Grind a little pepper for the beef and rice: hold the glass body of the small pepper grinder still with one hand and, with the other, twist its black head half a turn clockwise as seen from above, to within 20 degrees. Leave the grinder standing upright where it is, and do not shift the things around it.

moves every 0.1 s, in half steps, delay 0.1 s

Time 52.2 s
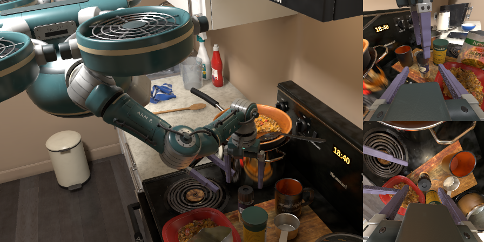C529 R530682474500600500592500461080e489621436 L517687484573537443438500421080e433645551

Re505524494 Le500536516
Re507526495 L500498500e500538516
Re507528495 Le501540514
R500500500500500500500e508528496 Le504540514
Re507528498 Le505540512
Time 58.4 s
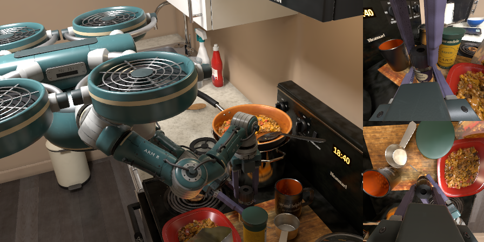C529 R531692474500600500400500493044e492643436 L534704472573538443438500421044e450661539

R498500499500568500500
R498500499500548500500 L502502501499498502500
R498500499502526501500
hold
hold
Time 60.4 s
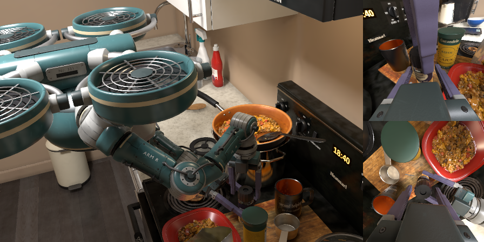C529 R531692474501600500408501538061e491646437 L534704472573537443438501421061e450661539

R500482500 L488494511499500502500
R500454500 L470484527
R502426501500500500507e520466501 L449476543499500502504
R500406500e528442494 L431468552
R498408499499500502504e527430489 L432466551
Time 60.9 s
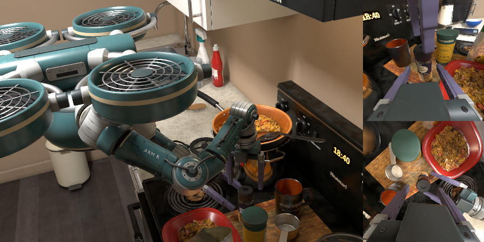C529 R531681474501600500408501538076e493642438 L526700478573538443439500421070e446665549

R498426499e520434488 L447472539
R500452500e512452492 L467482525
R500478500e506480499
Re500496497 L497498503
hold
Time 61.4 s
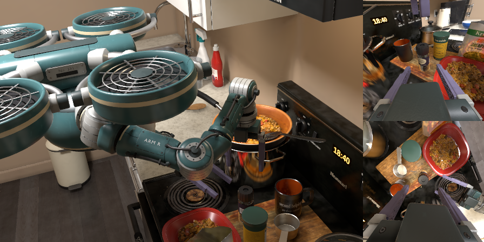C529 R530667474500600499408501539080e497629435 L516695486573538443439500421070e437668563

hold
hold
hold
hold
hold
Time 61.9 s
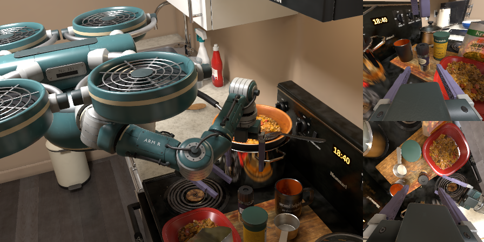C529 R530667474500600500408500539080e497629435 L516695486573537443439499421070e437669563

hold
hold
hold
hold
hold
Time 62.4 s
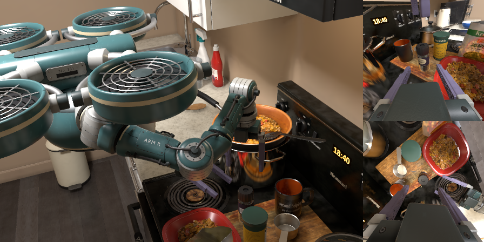C529 R530667474500600500408500539080e497629435 L516695486573537443439499421070e437669563

done
